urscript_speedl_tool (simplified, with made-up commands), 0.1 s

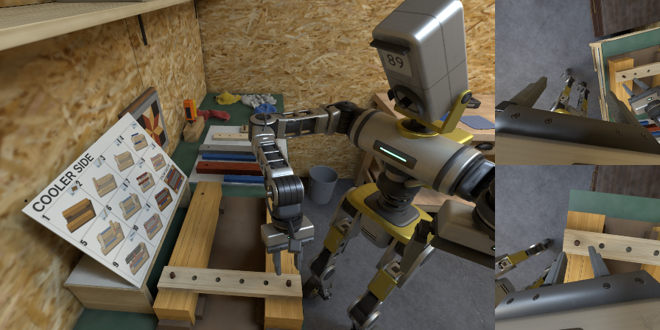R 91 559 336, 6 97 -24, -96 0 -27, 41. L 289 348 183, 0 100 0, -86 0 51, 110. Base. Camera 737, -1 60 80, 100 1 0

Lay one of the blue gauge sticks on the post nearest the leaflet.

right: speedl(in_tool([-0.217, -0.025, -0.057, 0.09, -0.11, -0.54]), a=5)
right: rq_move(161)
left: speedl(in_tool([0.000, 0.000, 0.000, 0.00, 0.00, 0.00]), a=5)
left: rq_move(0)
set_base([0.000, 0.000, 0.00])
